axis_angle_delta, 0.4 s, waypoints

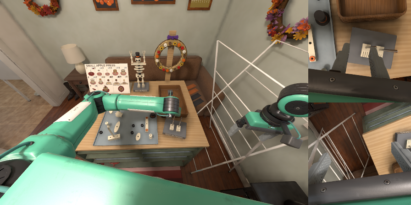R 389 -324 345, 0 0 -100, 0 100 0, 110. L 543 -9 213, 47 -2 -88, -5 -100 0, 35. Base. Head 11 47. Camera 133 13 746, 67 13 -73, 19 -98 0

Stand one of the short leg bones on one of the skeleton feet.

right position: 0.0 0.0 0.0; rotation: -0.72 -0.69 -0.10 0.1
left position: 3.7 13.6 -3.0; rotation: 0.00 0.04 1.00 0.9
head: -0.1 0.0
